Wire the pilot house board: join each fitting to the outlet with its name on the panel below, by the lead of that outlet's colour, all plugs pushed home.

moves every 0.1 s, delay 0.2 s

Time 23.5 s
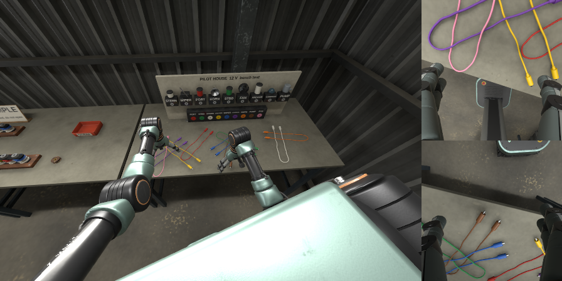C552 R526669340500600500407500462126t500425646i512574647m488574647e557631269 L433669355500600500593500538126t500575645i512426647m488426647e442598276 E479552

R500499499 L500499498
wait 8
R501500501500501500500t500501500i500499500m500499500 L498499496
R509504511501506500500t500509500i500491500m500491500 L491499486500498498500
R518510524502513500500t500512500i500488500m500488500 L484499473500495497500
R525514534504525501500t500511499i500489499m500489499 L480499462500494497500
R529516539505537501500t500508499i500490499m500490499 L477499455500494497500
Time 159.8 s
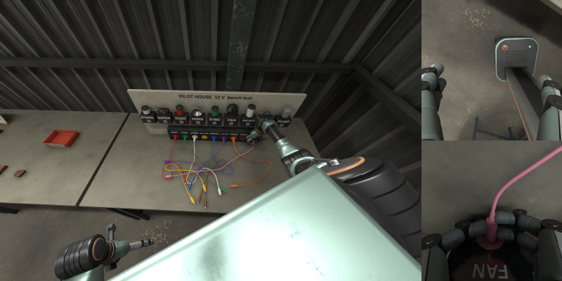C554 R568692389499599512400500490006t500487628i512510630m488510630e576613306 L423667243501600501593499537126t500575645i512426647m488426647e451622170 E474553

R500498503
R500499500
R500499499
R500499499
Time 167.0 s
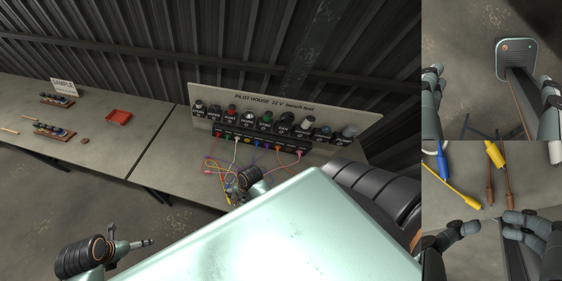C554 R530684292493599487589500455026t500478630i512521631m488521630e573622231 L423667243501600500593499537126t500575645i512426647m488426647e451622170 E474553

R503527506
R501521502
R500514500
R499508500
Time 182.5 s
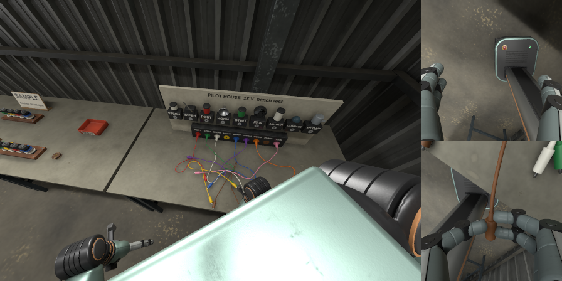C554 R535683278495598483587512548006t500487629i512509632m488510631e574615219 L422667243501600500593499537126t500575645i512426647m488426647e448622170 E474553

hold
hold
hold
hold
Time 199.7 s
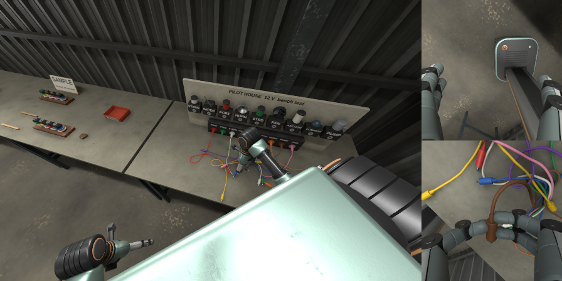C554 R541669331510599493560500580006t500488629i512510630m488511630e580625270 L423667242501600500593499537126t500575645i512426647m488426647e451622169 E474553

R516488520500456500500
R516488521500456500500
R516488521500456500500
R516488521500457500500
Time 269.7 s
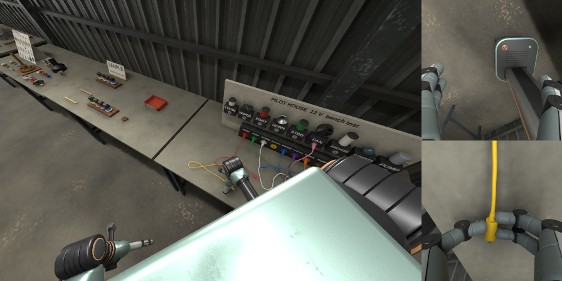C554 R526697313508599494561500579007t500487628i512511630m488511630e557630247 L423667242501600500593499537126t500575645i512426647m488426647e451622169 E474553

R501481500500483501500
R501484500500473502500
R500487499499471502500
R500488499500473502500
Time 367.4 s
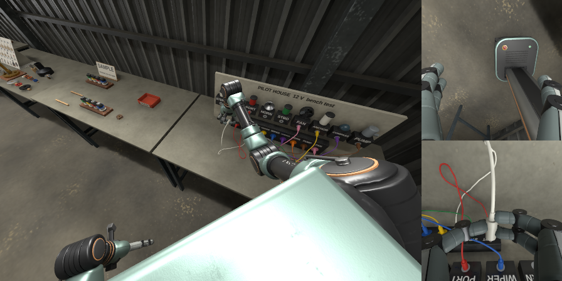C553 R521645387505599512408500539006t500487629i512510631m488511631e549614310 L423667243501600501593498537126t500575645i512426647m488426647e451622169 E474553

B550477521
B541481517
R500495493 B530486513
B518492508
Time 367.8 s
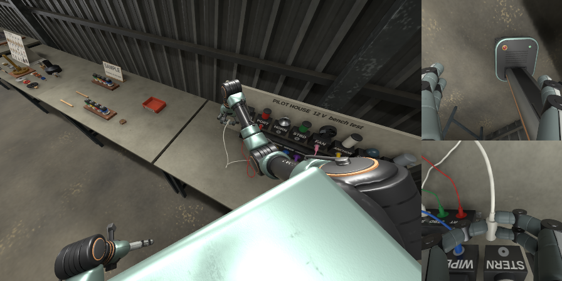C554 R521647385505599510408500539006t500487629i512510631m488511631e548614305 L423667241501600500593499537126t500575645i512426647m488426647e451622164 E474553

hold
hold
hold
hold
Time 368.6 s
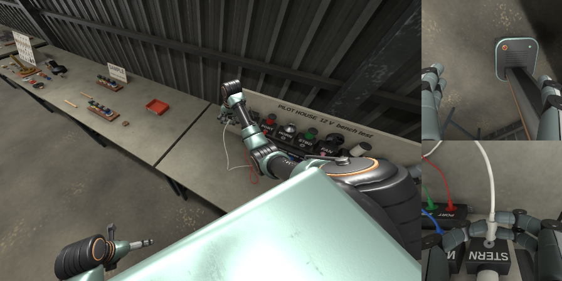C554 R521646386505599511408500539006t500487629i512510631m488511631e548614311 L423667242501600500593499537126t500575645i512426647m488426647e451622169 E474553

hold
hold
hold
hold
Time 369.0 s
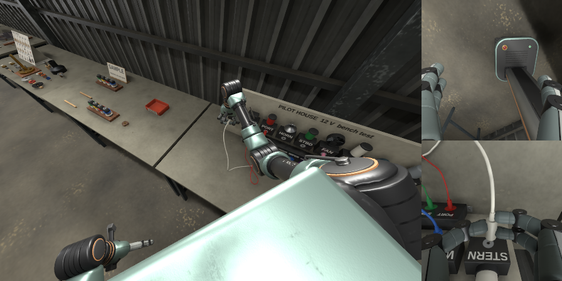C554 R521646386505599511408500539006t500487629i512510631m488511631e548614311 L423667242501600500593499537126t500575645i512426647m488426647e451622169 E474553

R502506504
R505512508
R507515509
R508515510
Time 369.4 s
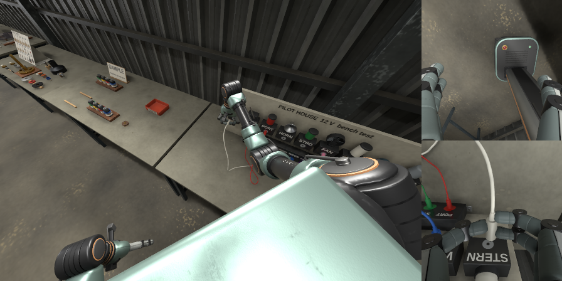C554 R522648387505599511408500539006t500487629i512510631m488511631e548614311 L423667242501600500593499537126t500575645i512426647m488426647e451622169 E474553

R508514510500500501500
R507513510
R506508509500500500500
R506502508
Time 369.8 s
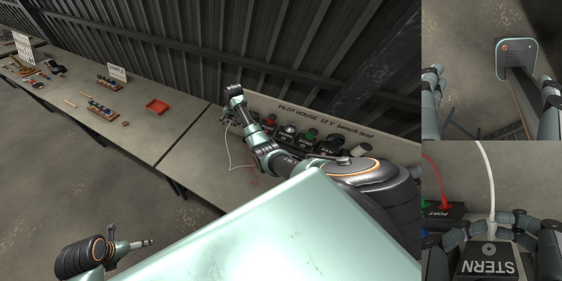C554 R525654392504599510408500539006t500487629i512510631m488511631e549612313 L423667242501600500593499537126t500575645i512426647m488426647e451622169 E474553

R505499508
R505498507
R504498506
R504498506
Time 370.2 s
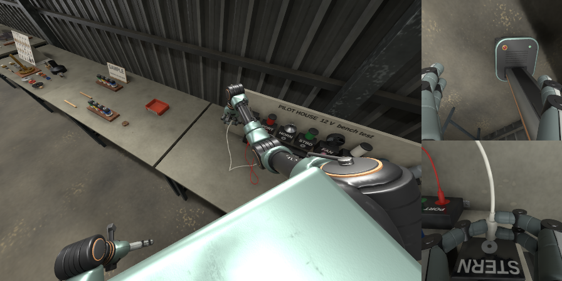C554 R527656396504599510408500539006t500487629i512510631m488511631e550610315 L423667242501600500593499537126t500575645i512426647m488426647e451622169 E474553

R504498506
R504498507
R505498508
R507498511
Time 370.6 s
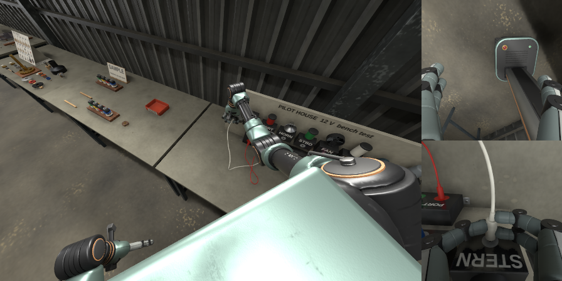C554 R529656399504599510408500539006t500487629i512510631m488511631e550608318 L423667242501600500593499537126t500575645i512426647m488426647e451622169 E474553

R507497512
R508497512
R507498511
R505497508
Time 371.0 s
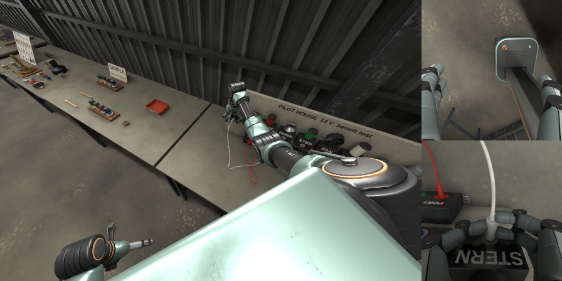C554 R530656401504599510408500539006t500487629i512510631m488510631e550606321 L423667243502600501593498537126t500575645i512426647m488426647e452622171 E474553

R503498505
R502498502
R501499500
R500499499
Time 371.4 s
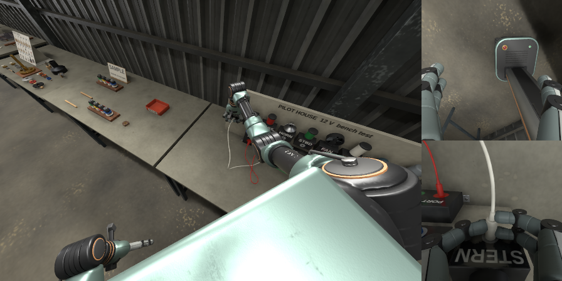C554 R530656401504599510408500539006t500487629i512510631m488510631e550606320 L423667243501600500593498537126t500575645i512426647m488426647e452622170 E474553

hold
R500499499
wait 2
Rt500522483i500481487m500480487
Rt500511493i500492494m500492494
Rt500496499i500506499m500505499
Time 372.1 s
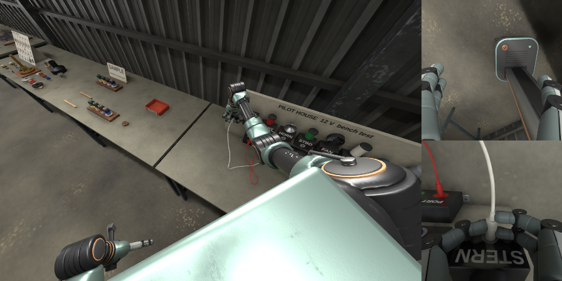C554 R529656400504599510408500539006t500487629i512510631m488510631e550607318 L423667242501600500593499537126t500575645i512426647m488426647e451622169 E474553

Rt500491501i500510500m500510500
Rt500490501i500511500m500511500
Rm500508501
Rt500498500i500503500m500503500
hold
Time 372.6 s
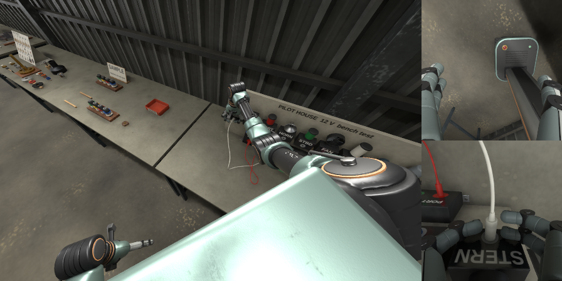C554 R529656400504599510408500539025t500479630i512520630m488520630e550607318 L423667242501600500593499537126t500575645i512426647m488426647e451622169 E474553

R499492495i500499500
R496482490
R491476484500507501500
R487477476501520502500
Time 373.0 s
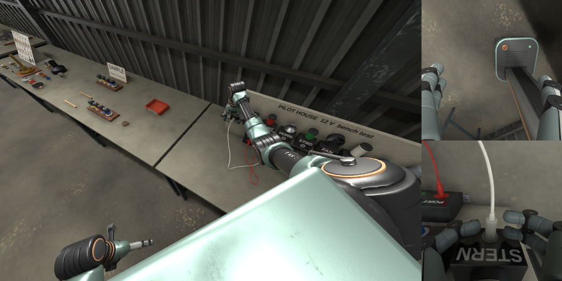C554 R529654399504599510408500539027t500478629i512521630m488521630e550607318 L423667242501600500593499537126t500575645i512426647m488426647e451622169 E474553

R485483473502529502500
R485491474503532502500
R487497477502528502500
R489499479501522501500
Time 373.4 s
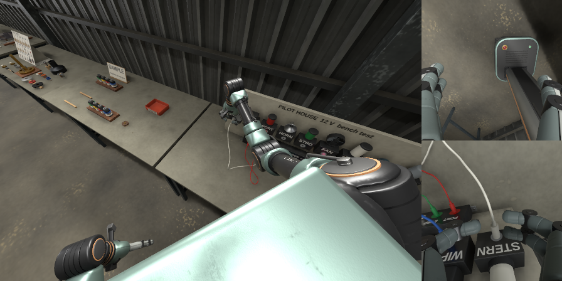C554 R523646390505599512424496565027t500478629i512521630m488521630e550612314 L423667242501600500593499537126t500575645i512426647m488426647e451622169 E474553

R493499485501514500500
hold
R499500498500502500500
hold
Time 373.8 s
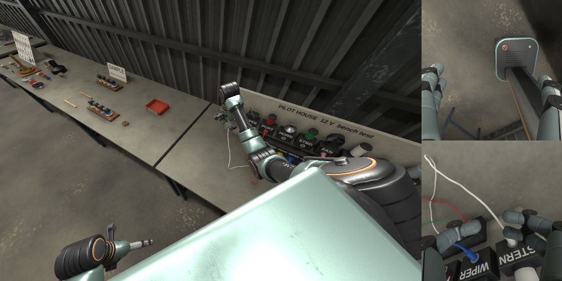C554 R520646382507599512445494583027t500478629i512521630m488521630e547616308 L423667242501600500593499537126t500575645i512426647m488426647e451622169 E474553

R500499499
Rt500498502i500502502m500502502
Rt500488511i500513511m500512511
Rt500471517i500532517m500532517
Rt500455513i500540514m500540514
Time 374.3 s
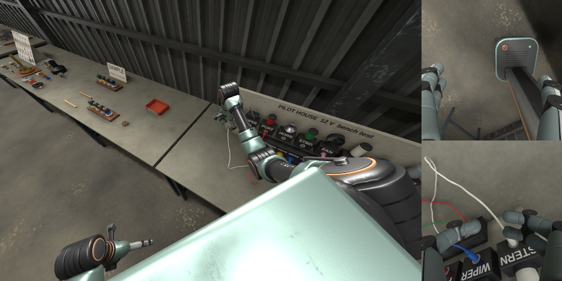C554 R519646382507599512445494584027t500477630i512521631m488522631e546616308 L423667242501600500593499537126t500575645i512426647m488426647e451622169 E474553

Ri500534505m500534505
Rt500476498i500521499m500521499
Rt500490498i500512498m500511498
Rm500506499
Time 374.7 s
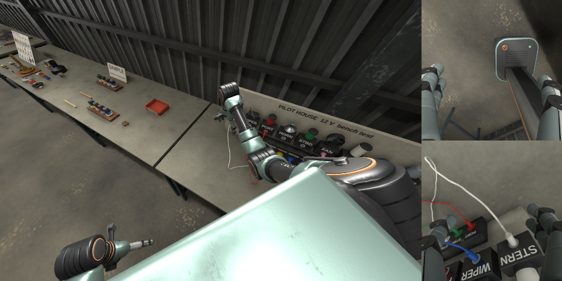C554 R519646382507599512445494584111t500435648i512562649m488563648e546616308 L423667242501600500593499537126t500575645i512426647m488426647e451622169 E474553

hold
hold
B498499501
B491496502
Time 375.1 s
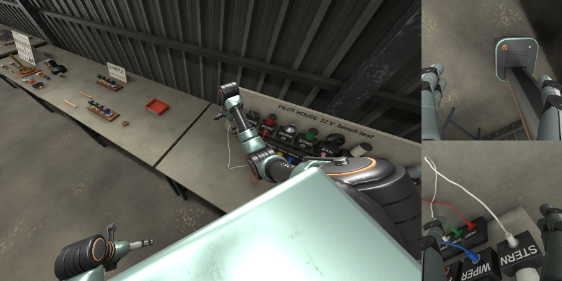C554 R519646382507599512445494584126t500425646i512574646m488574647e546616308 L423667242501600500593499537126t500575645i512426647m488426647e451622169 E474553

B480491505
B469485507
B460480510
B452477512
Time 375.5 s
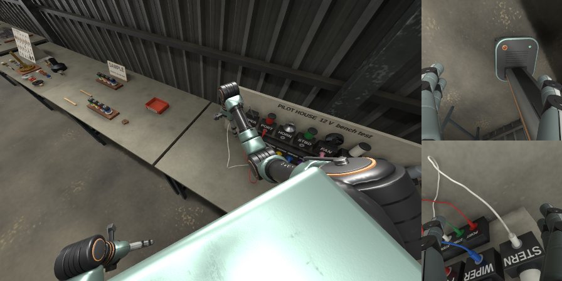C554 R520646381508599512445495584126t500425646i512574646m488574647e547616307 L424668241502600500593498537126t500575645i512426647m488426647e452622168 E474553

B447475513
B442472514
B441471515
B440471515
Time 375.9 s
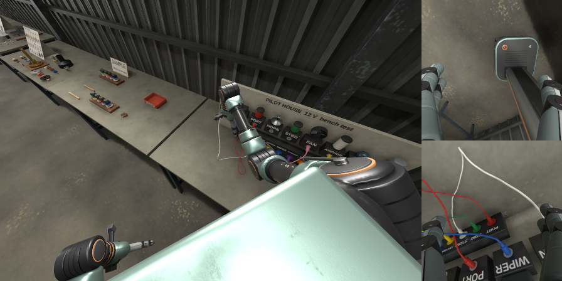C554 R520646382507599512445494584126t500425646i512574646m488574647e544616310 L423667242501600500593499537126t500575645i512426647m488426647e449621171 E474553

B441472515
B445473514
B450476512
B457479511
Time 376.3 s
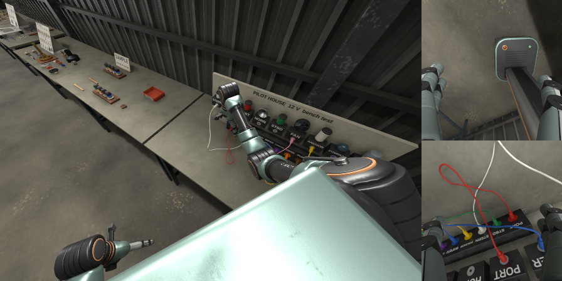C554 R519646383507599512445494584126t500425646i512574646m488574647e544616310 L423667242501600500593499537126t500575645i512426647m488426647e448622172 E474553

B464483509
B474488507
B483493504
hold
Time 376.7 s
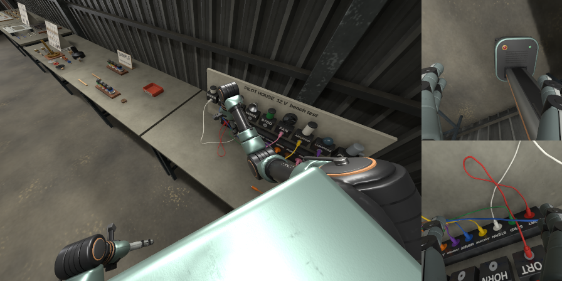C554 R519646383507599512445494583126t500425646i512574646m488574647e544616310 L423667243501600501593499537126t500575645i512426647m488426647e449622171 E474553

hold
hold
hold
hold
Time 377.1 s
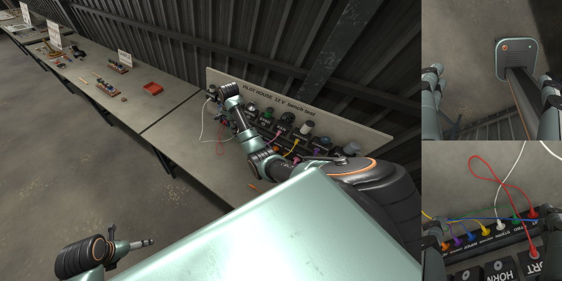C554 R519646383507599512445494583126t500425646i512574646m488574647e546616308 L423667242501600500593499537126t500575645i512426647m488426647e451622169 E474553

hold
R516498492501504501500t500505500i500495500m500495500
R529499489501511502500t500512500i500488500m500488500
R541500486501523504500t500511500i500488500m500489500
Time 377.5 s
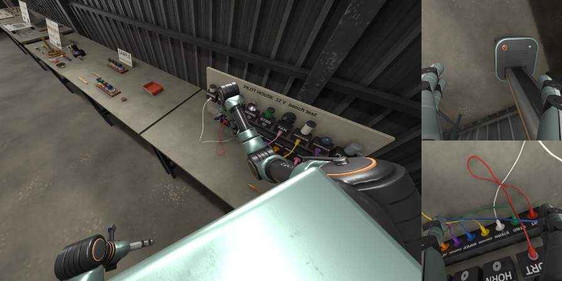C554 R520646382507599512446494584126t500425646i512574647m488574647e546616308 L423667242501600500593499537126t500575645i512426647m488426647e451622169 E474553

R547500484500533505500t500510500i500489500m500490500
R547500484497537505500t500507500i500489500m500489500
R544499485495539505500t500506500i500489500m500489500
R543499485495540504500t500505500i500489500m500490500
